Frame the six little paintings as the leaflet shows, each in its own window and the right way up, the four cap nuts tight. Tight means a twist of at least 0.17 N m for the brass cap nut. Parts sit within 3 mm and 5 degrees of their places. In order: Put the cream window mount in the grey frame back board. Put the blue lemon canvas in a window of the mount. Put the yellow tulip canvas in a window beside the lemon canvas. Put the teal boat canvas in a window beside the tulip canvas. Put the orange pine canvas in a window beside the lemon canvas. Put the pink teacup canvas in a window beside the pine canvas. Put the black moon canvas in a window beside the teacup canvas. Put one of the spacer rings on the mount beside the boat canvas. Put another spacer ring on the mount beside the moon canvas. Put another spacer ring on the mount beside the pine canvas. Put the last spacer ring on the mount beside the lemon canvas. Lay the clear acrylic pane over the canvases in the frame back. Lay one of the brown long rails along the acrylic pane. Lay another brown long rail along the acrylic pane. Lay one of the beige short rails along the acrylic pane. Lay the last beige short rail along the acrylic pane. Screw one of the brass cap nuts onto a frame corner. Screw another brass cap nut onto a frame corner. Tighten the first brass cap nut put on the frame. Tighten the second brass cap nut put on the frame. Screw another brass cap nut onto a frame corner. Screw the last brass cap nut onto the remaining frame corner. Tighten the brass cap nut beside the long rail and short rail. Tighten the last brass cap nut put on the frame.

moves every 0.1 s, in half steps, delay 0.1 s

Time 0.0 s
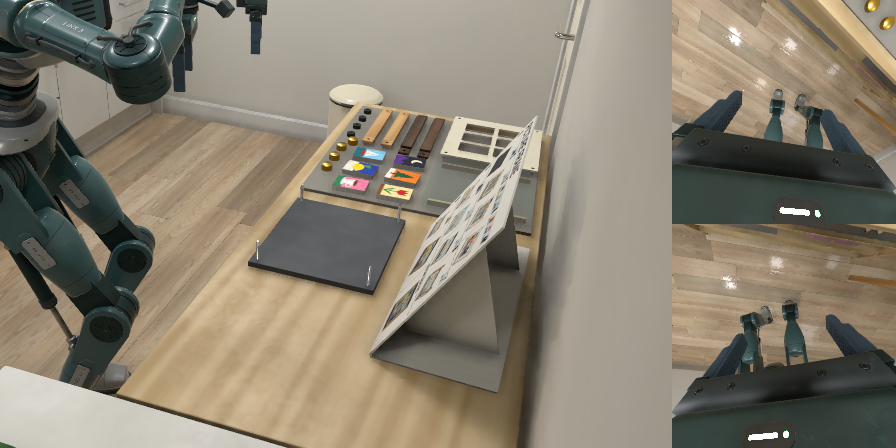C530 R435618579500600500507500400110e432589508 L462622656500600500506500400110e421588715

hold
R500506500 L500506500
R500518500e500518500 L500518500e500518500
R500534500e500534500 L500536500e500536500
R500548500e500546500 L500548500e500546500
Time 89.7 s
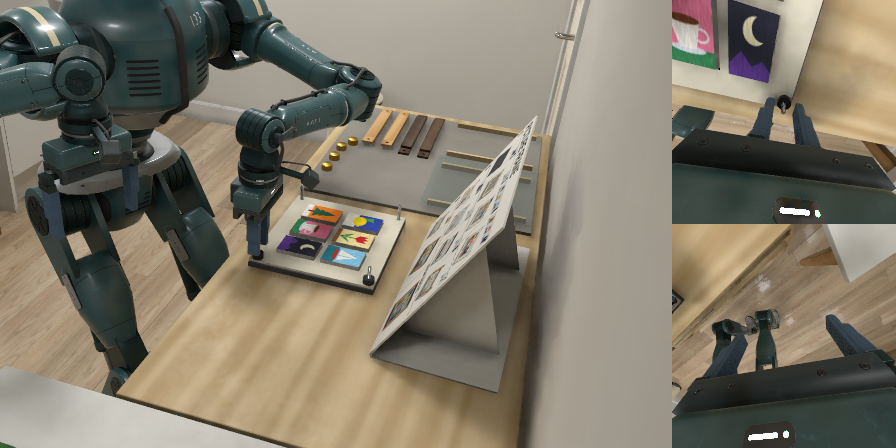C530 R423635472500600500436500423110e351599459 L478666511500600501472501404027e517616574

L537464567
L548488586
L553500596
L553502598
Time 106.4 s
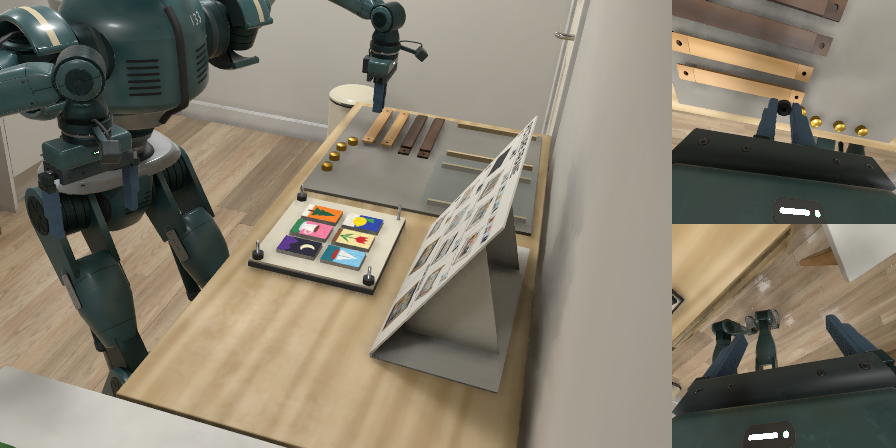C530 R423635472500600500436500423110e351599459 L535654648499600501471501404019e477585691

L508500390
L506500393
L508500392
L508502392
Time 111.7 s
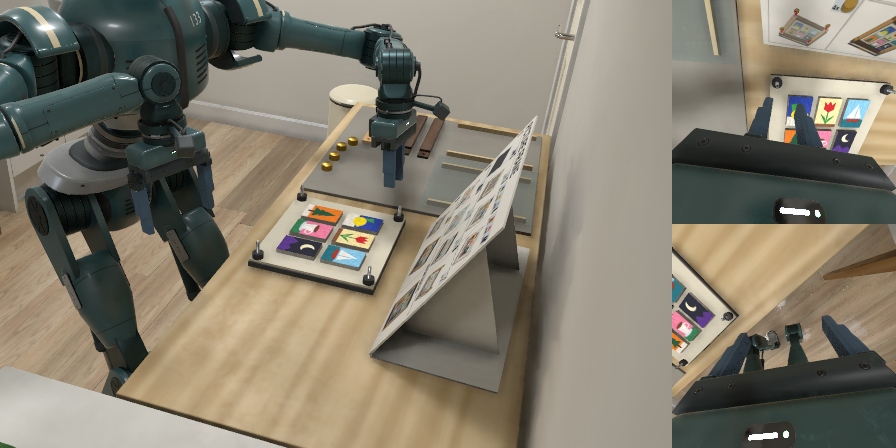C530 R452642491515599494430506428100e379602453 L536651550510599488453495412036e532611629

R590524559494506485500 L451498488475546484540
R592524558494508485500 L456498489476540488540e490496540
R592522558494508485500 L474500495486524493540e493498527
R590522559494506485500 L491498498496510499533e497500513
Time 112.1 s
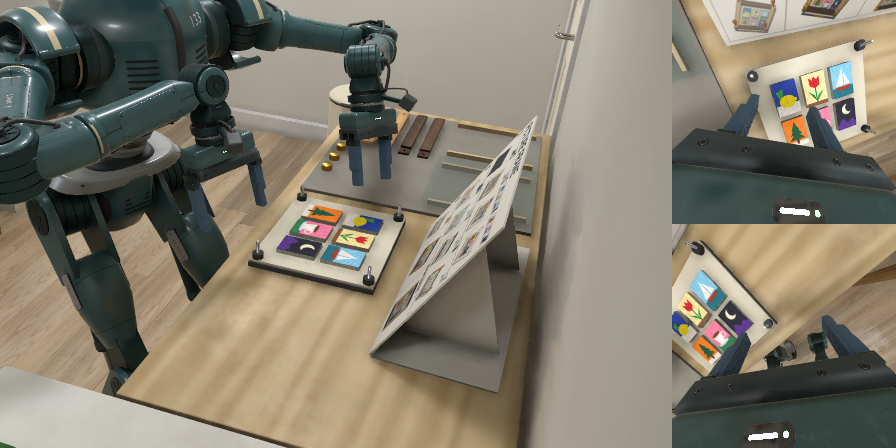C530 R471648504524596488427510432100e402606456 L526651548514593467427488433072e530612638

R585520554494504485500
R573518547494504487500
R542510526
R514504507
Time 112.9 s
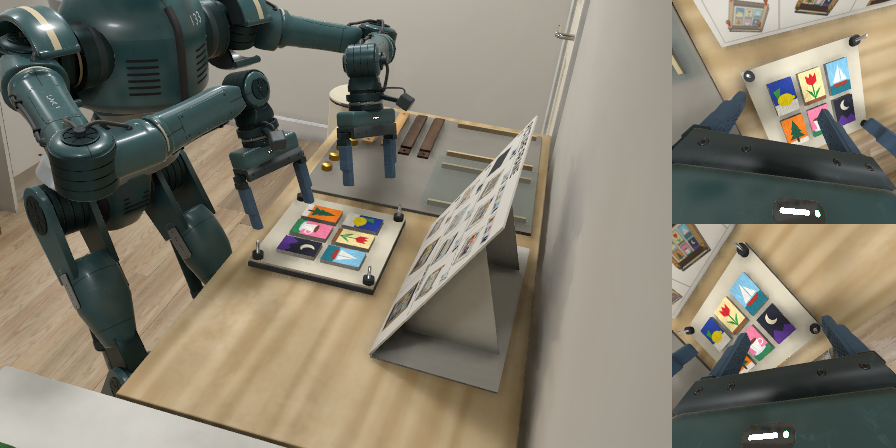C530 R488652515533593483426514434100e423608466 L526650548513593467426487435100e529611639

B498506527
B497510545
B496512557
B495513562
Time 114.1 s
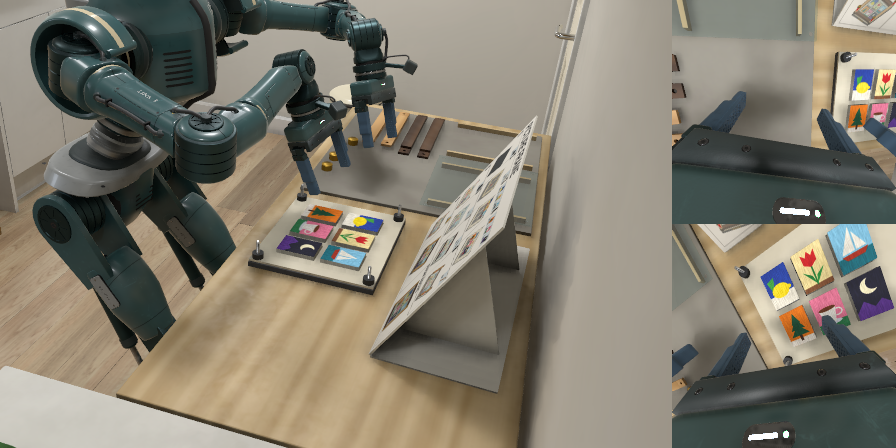C530 R509652553536593494451514414100e460608485 L534650596523593473450487414100e509611682

B499514562
B499513561
B499512554
B500509539
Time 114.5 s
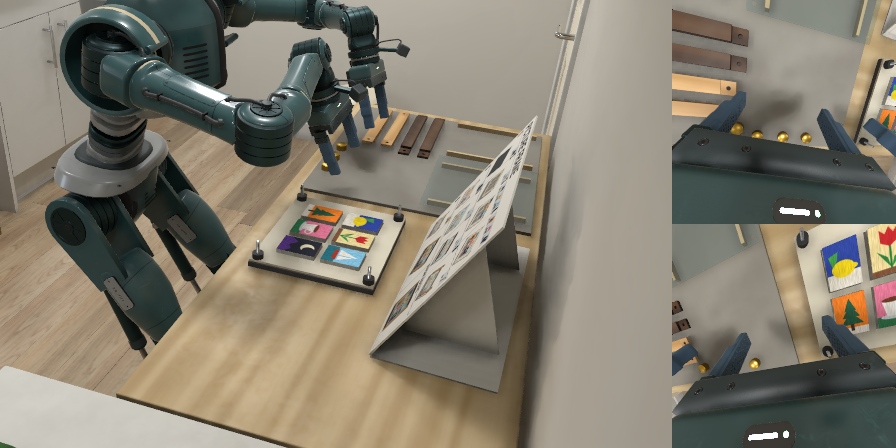C530 R516652577537593501467514406100e480608500 L533650624527593477466487407100e494611703

B500505521
hold
hold
hold
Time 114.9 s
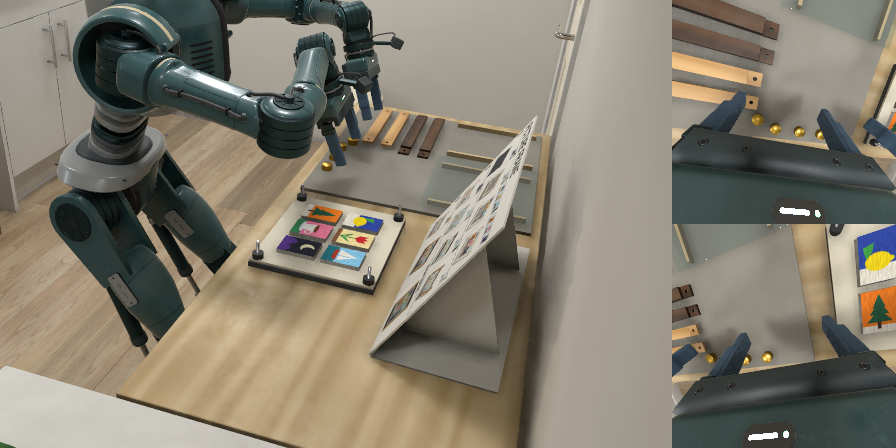C530 R517652584537593503473514405100e487608508 L531650632529593479471487405100e486611712

hold
hold
R532504496 L530504488
R565508489 L561506473
R589510484 L581510464
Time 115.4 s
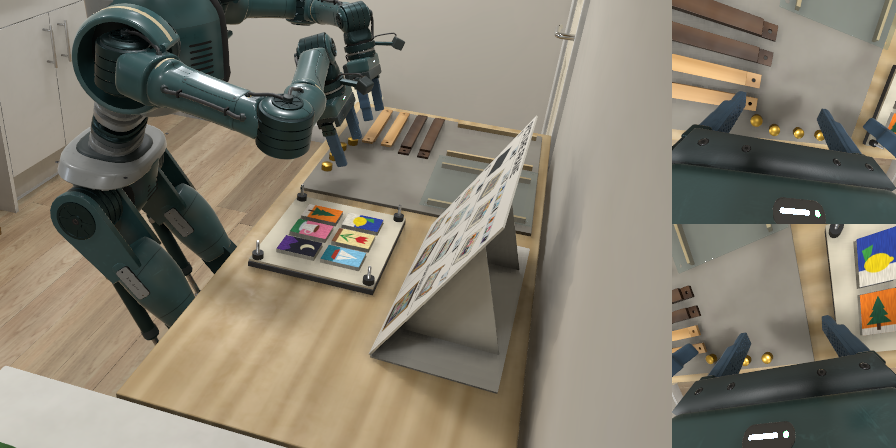C530 R519652584537593503473514405100e487608508 L534651631529593479471487405100e487612710

R595510485 L589510462
R598510486500500500500 L591510461
R600512486 L593510460
R599512484 L593510460
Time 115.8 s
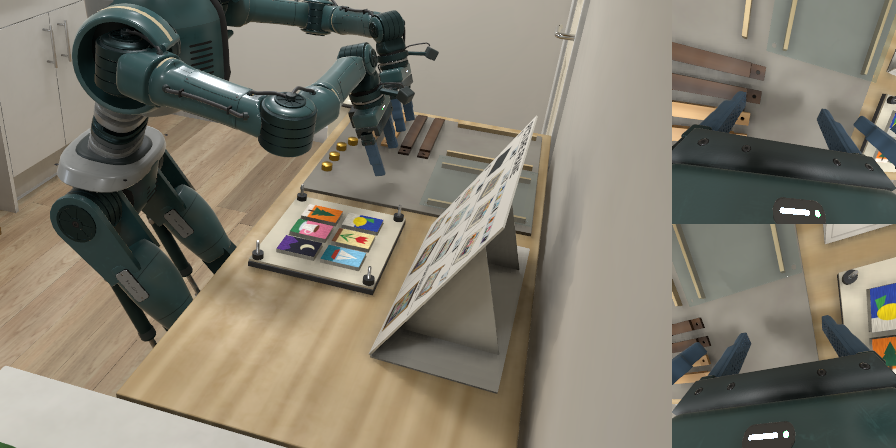C530 R542654580536593502472513405100e489608512 L555653622528594479471487405100e500615694

R600512486 L593510460e540494425
R600510486500498500500 L593510460e535490422
R598512486 L593510460e532490413
R592518488 L590516463e527490408
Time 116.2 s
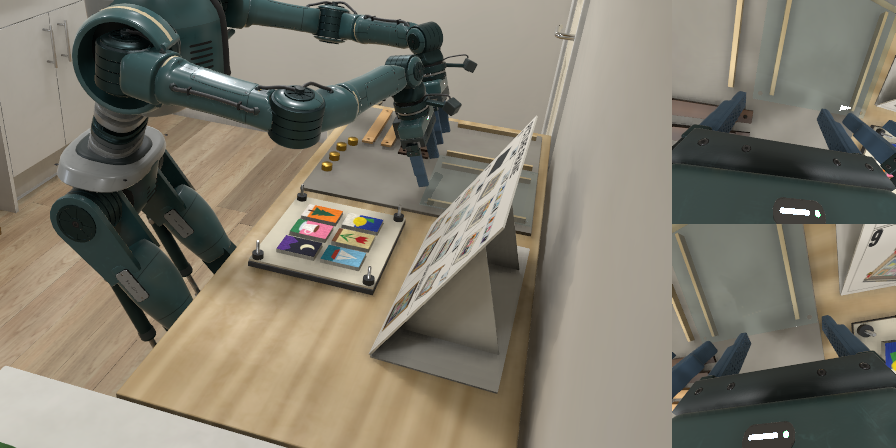C530 R562656577536593502473513405100e491608519 L572655615528594479471487405100e506614681

R586526487502500499500 L582522466
R563532489 L562528477
R540534493 L541530485
R520522499 L521520494
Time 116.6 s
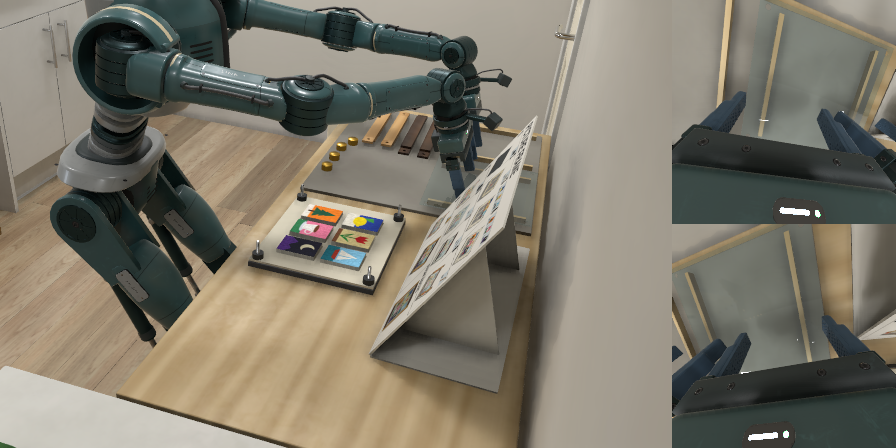C530 R579661574536593503473514405100e494609534 L589660608528594479471487405100e511612661

hold
hold
hold
hold
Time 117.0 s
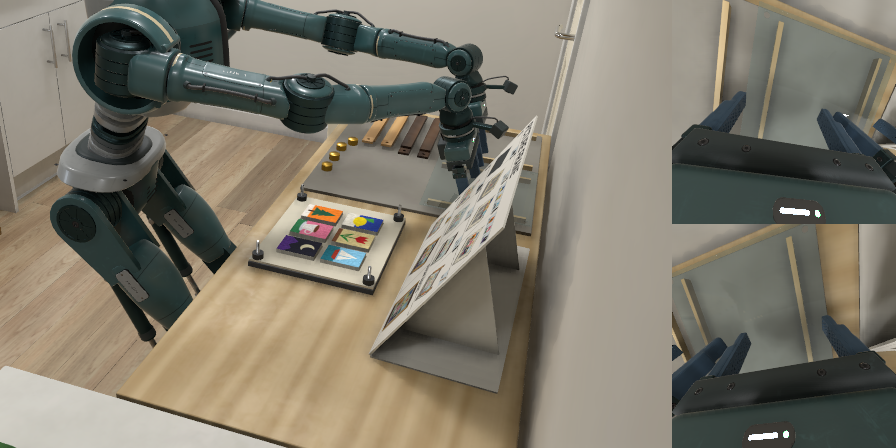C530 R582663574537593503473514405100e494610538 L591662607529593478471487405100e511612657

hold
hold
R499502490 L503508503
R499506482 L505518509
R499510480 L505522509
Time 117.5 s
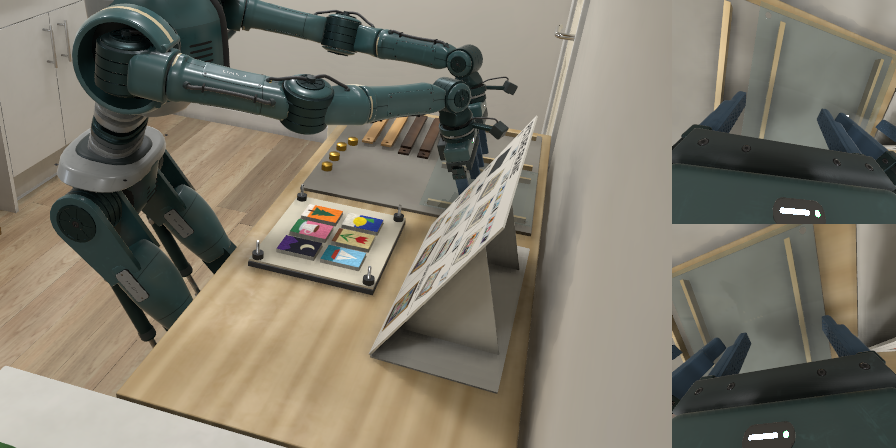C530 R582664572537593503473514405100e494610537 L592664608529593479471487405100e511613657

R498514486499500498500 L505522509498498499500
R500516494 L501520504
R499518498 L501518502
R500512500 L502514499
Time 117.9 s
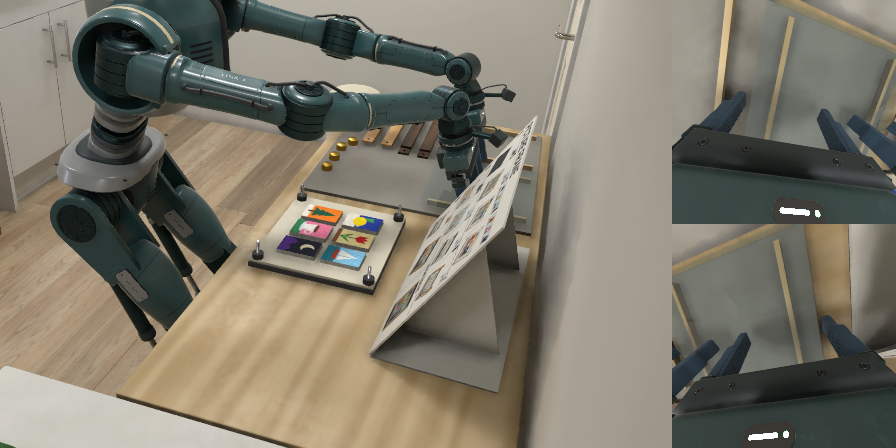C530 R582667570538593503473514405100e494612534 L592668609529593478472486405100e511615657

R500508500 L500512500
R501506502 L499508498
R501504504 L499506498
R502502506 L498504494
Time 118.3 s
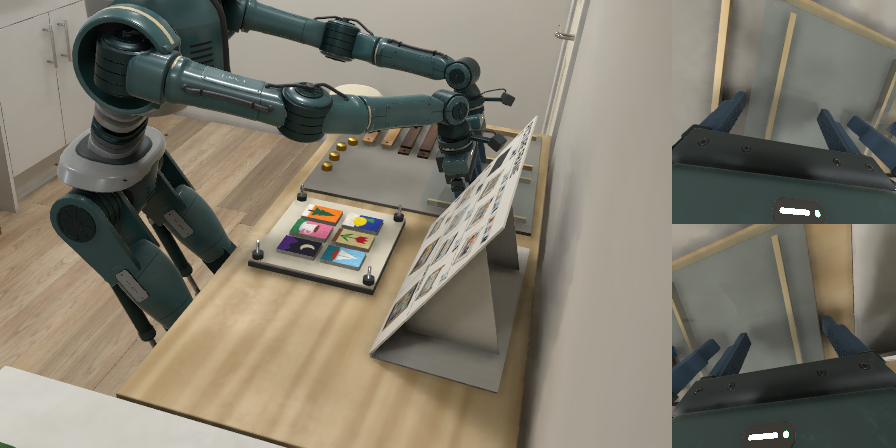C530 R582669570538593503473514405100e494613535 L593670609529593478472486405100e510616656

R502500506 L498502494
R502500508 L498500492
R502500508 L496498493
R502500508 L495498491
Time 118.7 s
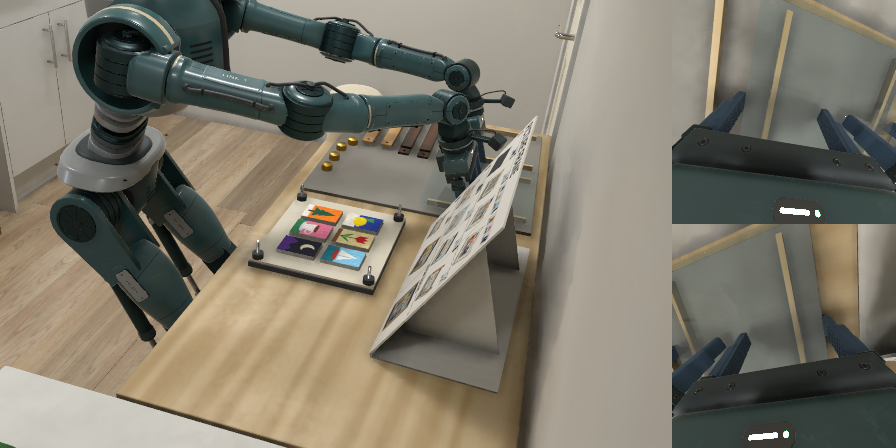C530 R582669571538593503473514405100e494612536 L592671608529593478472486405101e510616656

R501500512500500500500 L496500486
R502500516 L496500485
R503500518 L495498481
hold
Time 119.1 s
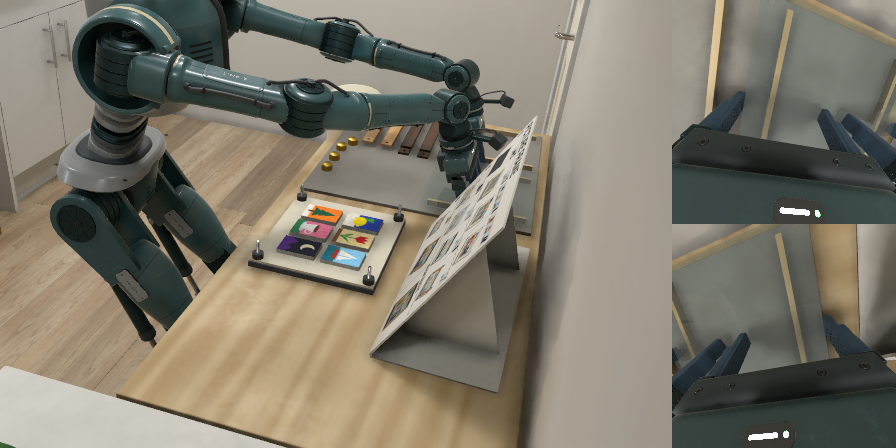C530 R583669571537593501472512405101e494612538 L592671608530593479473487405102e510616656

hold
R501496518 L495494481
R501490518 L495488481
R501474518 L495472481
R500456516 L492456479
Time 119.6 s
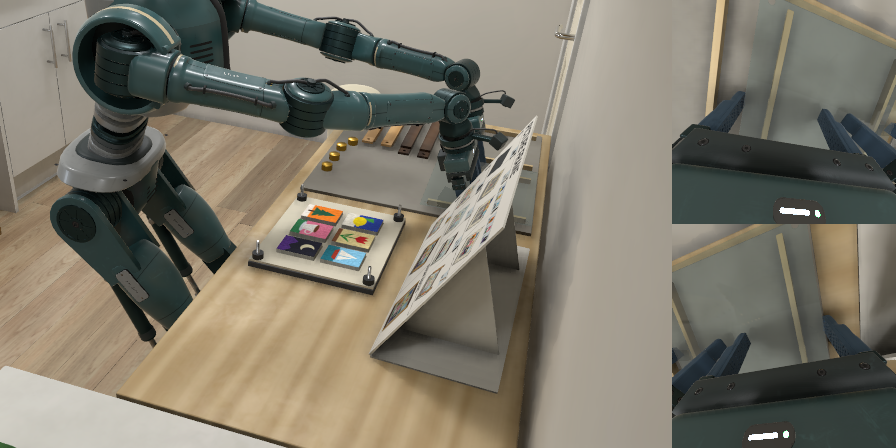C530 R583668571537593501472512405101e494612539 L592670608530593479473488405102e511616656

R496440516 L488440478
R489432511 L479434475
R465440501 L455442464
R440456491 L430460455498502501500e496494540
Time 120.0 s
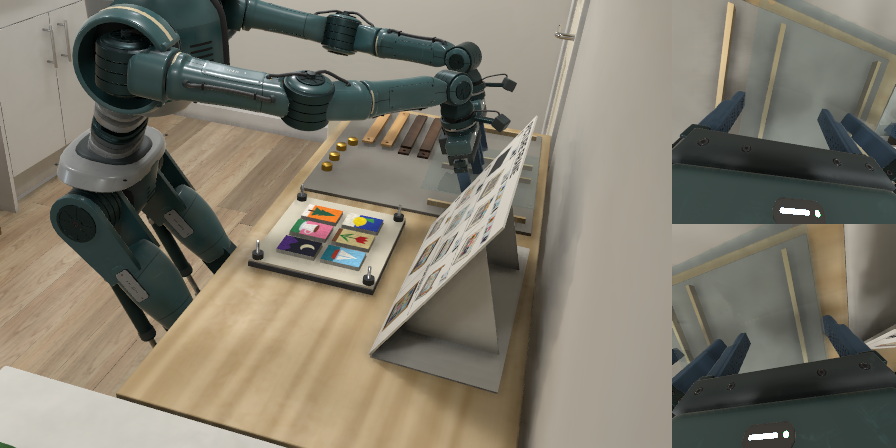C530 R581658571537593501472512405102e495607534 L591660607530593479473487404102e511612659

R421476484503496497500e474504397 L409480448e495502543
R412486480e467510401 L400492444496502501500e495508535
R407492479502496499500 L396500443496502501500
R407492479504496499500 L396498445
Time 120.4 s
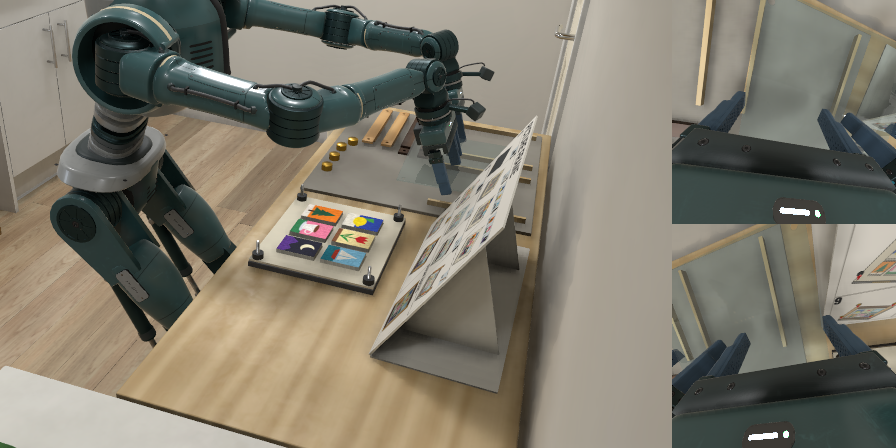C530 R566653564537593501473512405102e489607512 L575655601530593480475488404102e510612668

R406494480504494499500 L394502446499502502500
R407492479 L396500443
R407492479504496499500 L394500444
R407492479504496499500 L394502446498502501500
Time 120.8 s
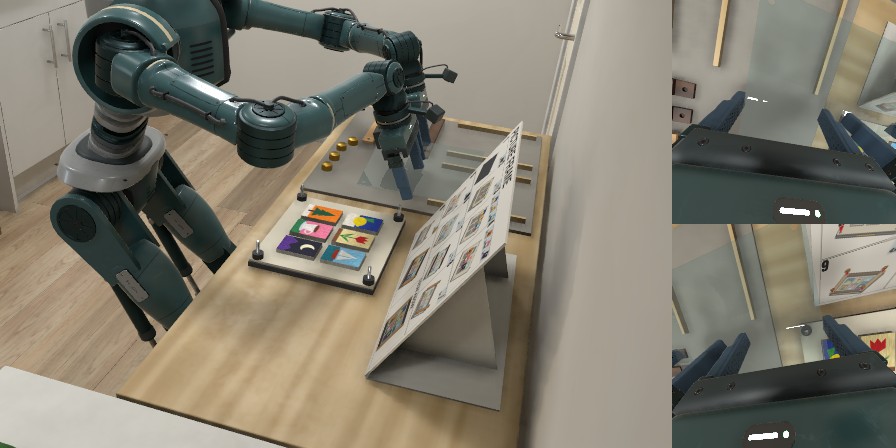C530 R543653555537593501474512404102e477607491 L552654591531593480476488404102e509616671

R407492479504494499500 L394502446e504506476
R407492479 L394502446
R407492479 L394502446499502502500
R412492480504496499500 L397502447
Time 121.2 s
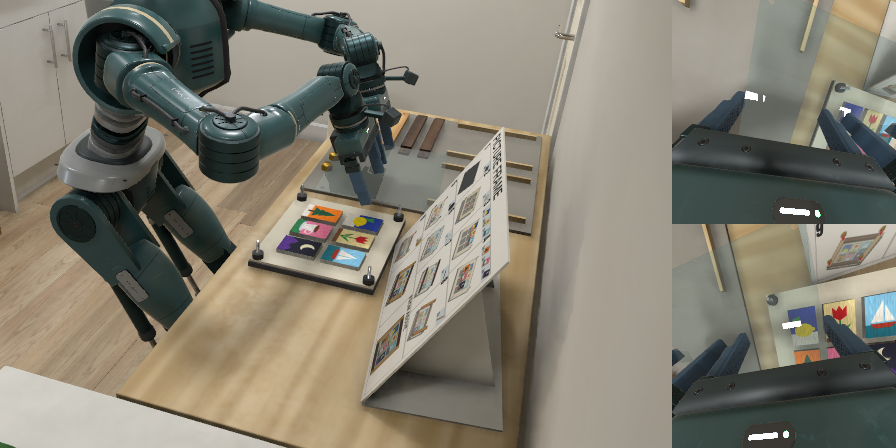C530 R526653548537593502476512404103e467607482 L534654584531593481478487403102e509617668

R419494484 L406502451
R433494491 L420502457
R461494502506496498500 L450502468498504501500
R489494511506496498507
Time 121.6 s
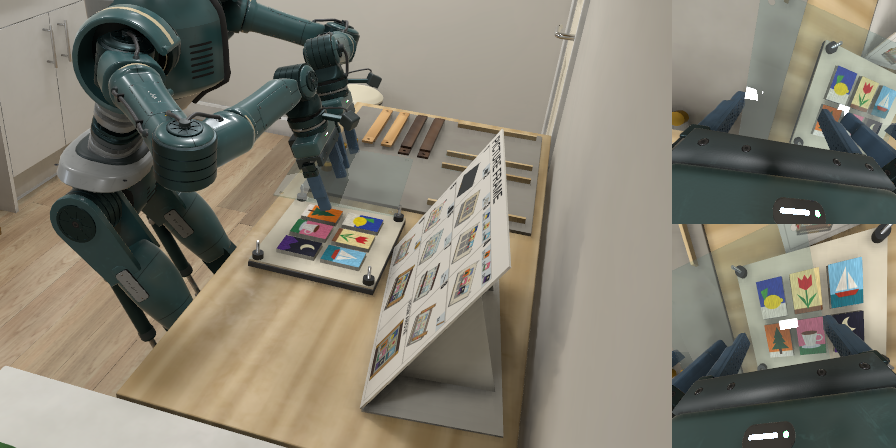C530 R508653541537593502476511404103e453607473 L516654577531593481479487403102e510619660

L490502484
R503494518
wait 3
B500499499
B500498499
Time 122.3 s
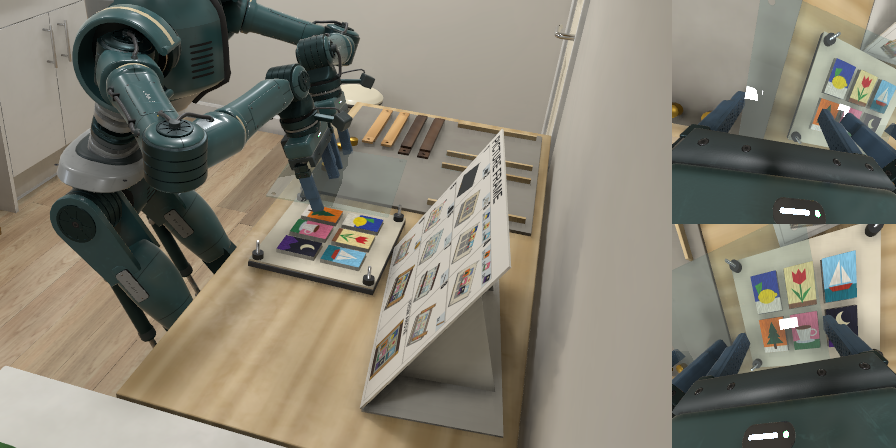C530 R506653540536593502477511403103e452607472 L514654577531593480479487403102e510619659

B500496498
B499495497
B499494497
B499493497
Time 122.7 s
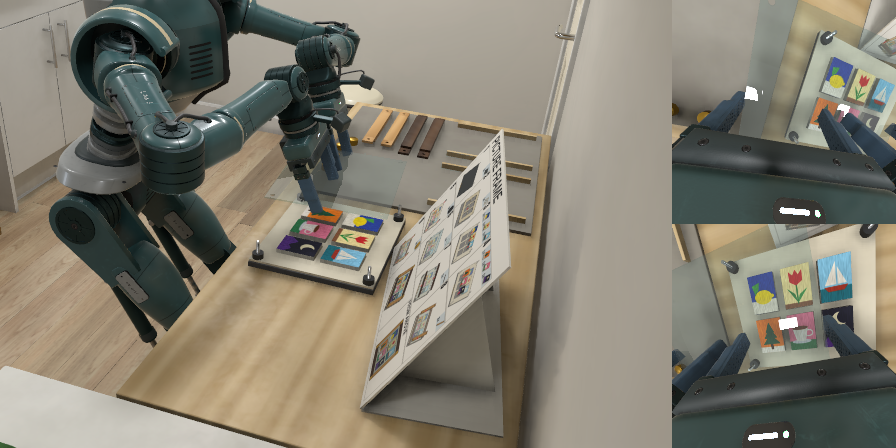C530 R506653538536593502476511404103e451607470 L514654575531593480479487403102e510619657

B499491496
B499491495
B499490495
B499490495
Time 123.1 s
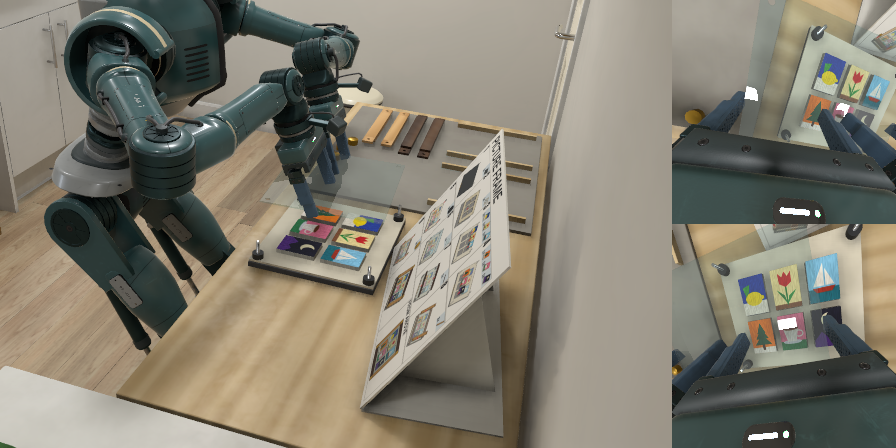C530 R504653534536593501475511404103e448607466 L512654570531593480477487404102e509619653

B499490495
B499490494
B499490494
B499490495
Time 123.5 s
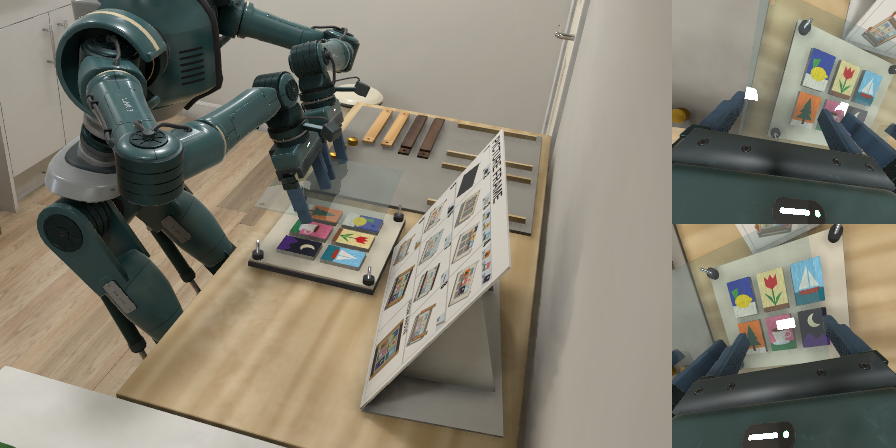C530 R502653528536593501474511404103e445607462 L511654564530593479476487404102e509619647

B499491496
B499492496
B499493496
B499494497
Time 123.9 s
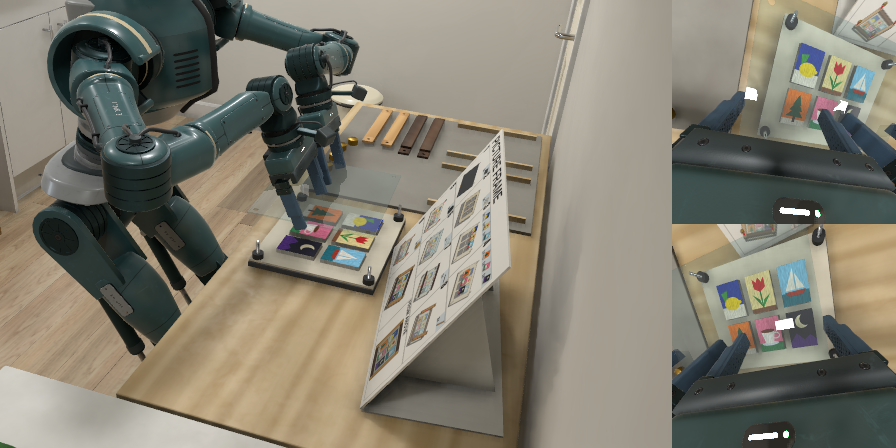C530 R499653522536593500472511405103e441607456 L509654558530593479474487404102e509619641

B500496498
B500498499
hold
B500498499
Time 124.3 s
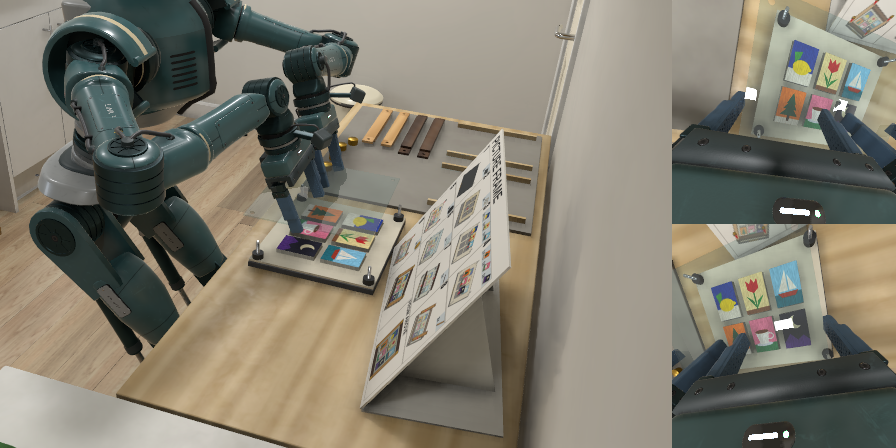C530 R499653520536593500472511405103e440607455 L509654556530593479474487404102e508619639

B499496498
B499493497
B499492496
B500493496
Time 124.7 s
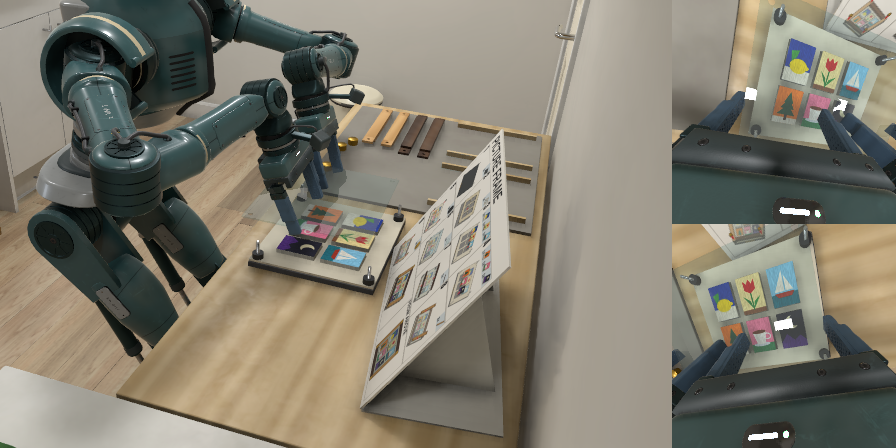C530 R498653519536593500471511405103e439607454 L508654554530593479473487405102e508619637

B500496498
hold
hold
hold
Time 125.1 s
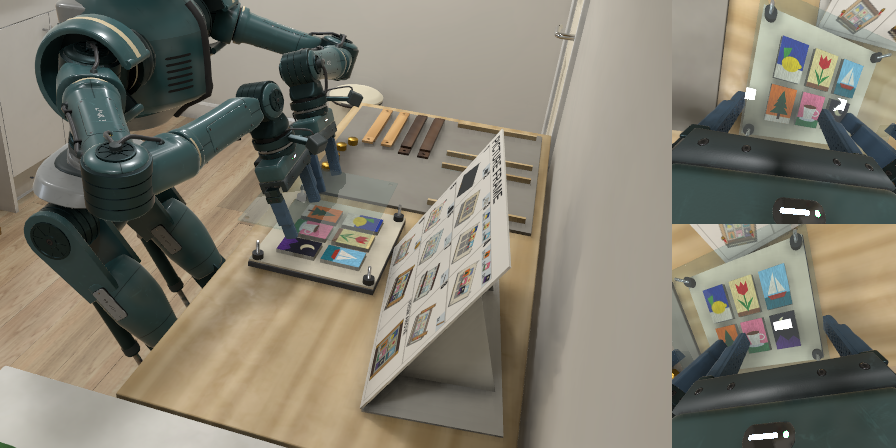C530 R497653516536593500470511405103e438607451 L507654552530593478473487405102e508619635

hold
R512506515 L499514482
R520518511 L505526480
R518524514 L503530481
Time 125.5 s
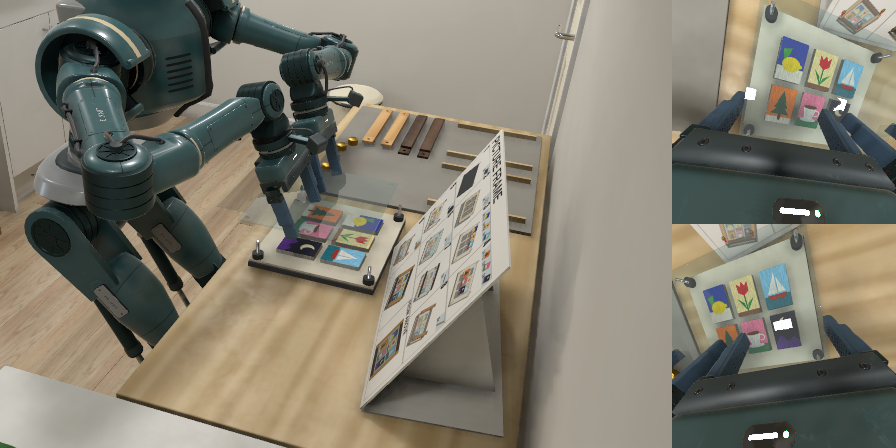C530 R497654516536593500470511405103e438607452 L508655552530593478473487405102e508620635

R512518515 L497526482
R507508517
L492506486
hold
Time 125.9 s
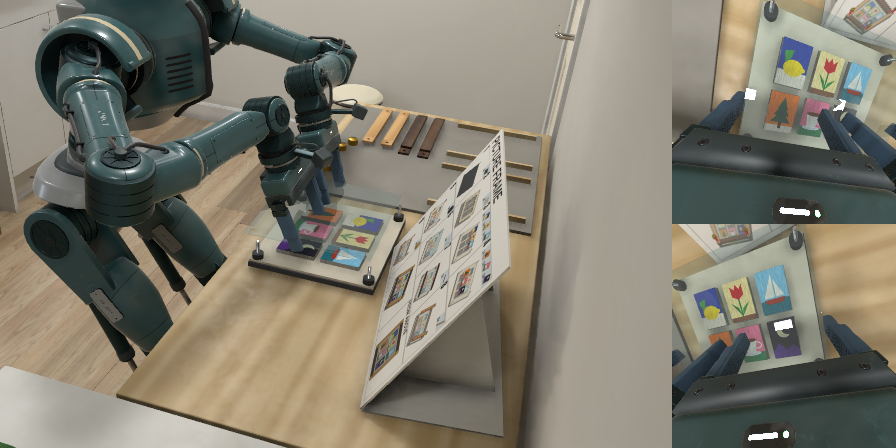C530 R499659515536593500470511405103e438609452 L510660551530593478473487405102e507622635

hold
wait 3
R513500517505498495500 L500504484502506499500
R519506516507500494500 L507508481501506498500
R516508514 L505512482501506498500
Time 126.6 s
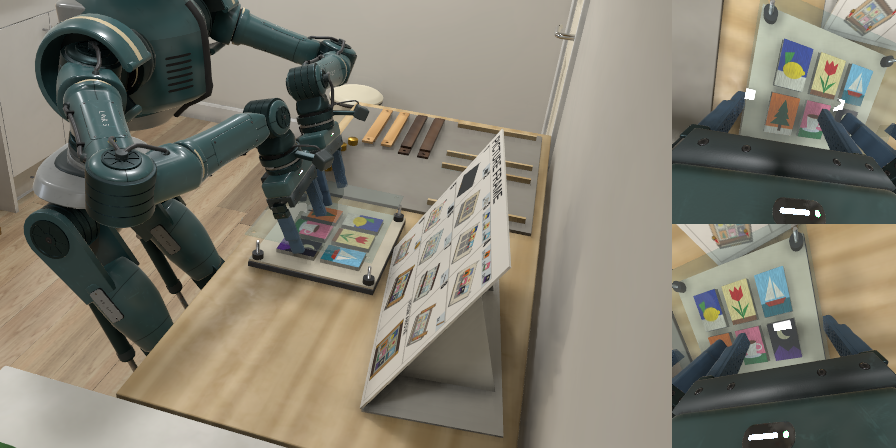C530 R501661515537593500469512406103e438610452 L512661551530593479472488405102e507622635

R510508516 L498514484
R507506519 L494514485
R505504519 L492512486
R505504519 L490510486
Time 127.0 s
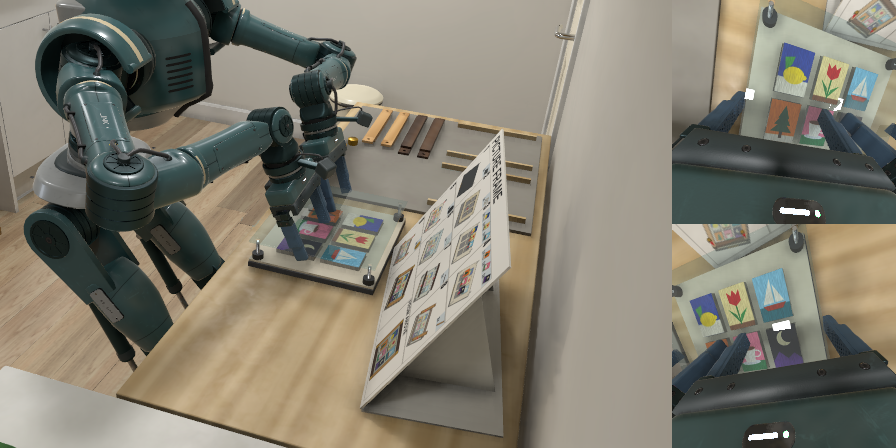C530 R502663515537593500469512406103e438611452 L513664550530593479471488405102e507623635

R505504517 L490510486
hold
hold
hold
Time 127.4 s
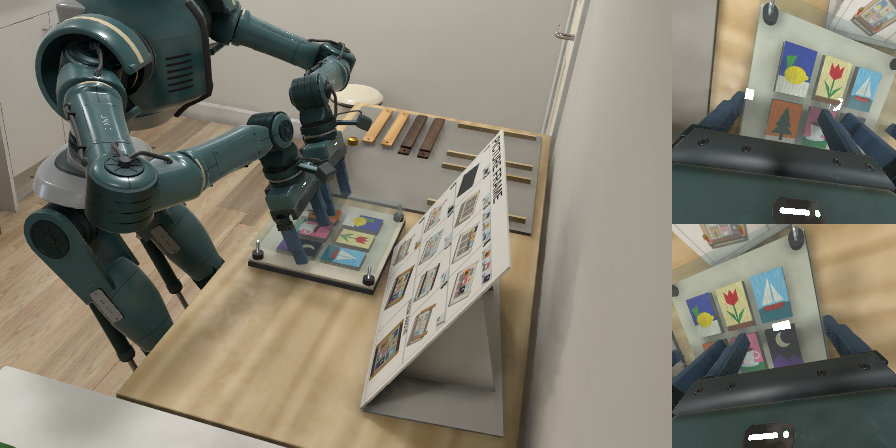C530 R502665515538593500469513406103e438611452 L513665550531593479471488405102e507624635

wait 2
R503506518 L490514484
R503518518 L490526484
R505516519 L490524486
R505506519 L492514488
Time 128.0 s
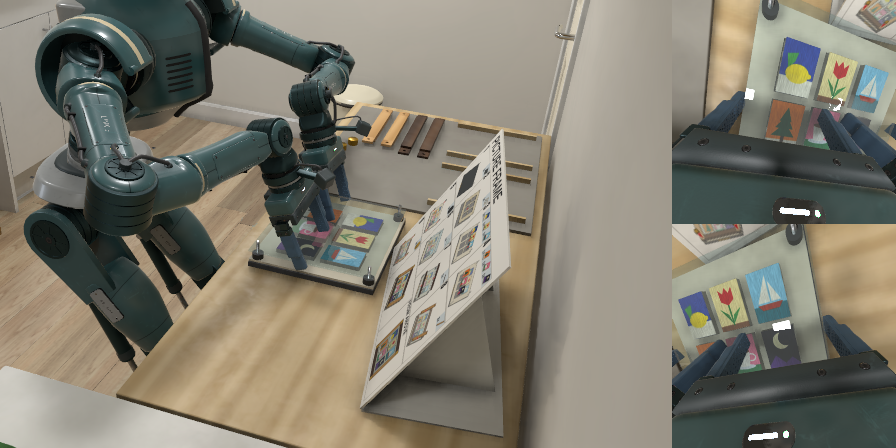C530 R502668514537593500469512406103e438613452 L513669550531593479471488405102e506626635

R504498515 L491506490
R501494510 L492502494
R501494504 L496502499
R499494498 L497502505
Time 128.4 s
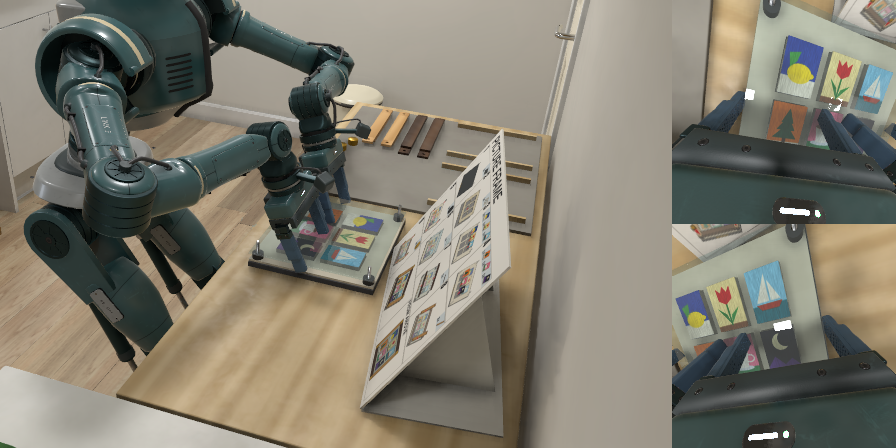C530 R501669515538593501470513406101e437613452 L512669550531593479471488405102e506626636

R498496492 L498502509
R497498488 L501502512
R498500492 L503502510
hold
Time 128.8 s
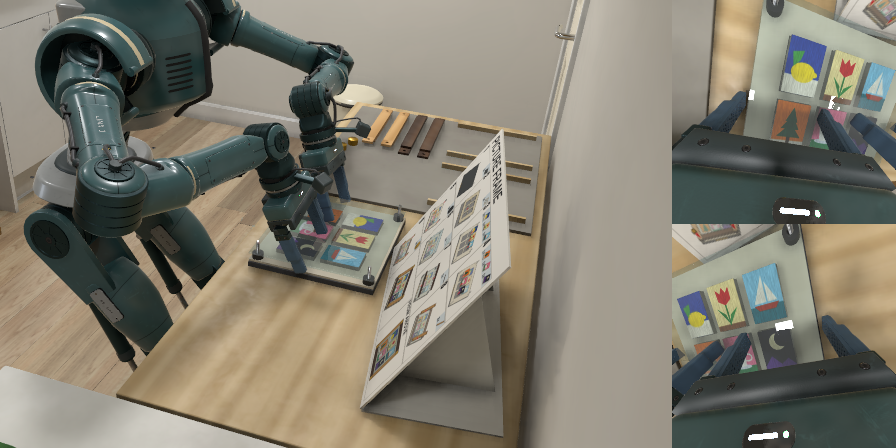C530 R501668513539592503471515406100e435612451 L512669552530593478470488406101e506626638

hold
hold
R499476498 L501484502
R499450498 L501466502
R499436496500502500500 L502454499
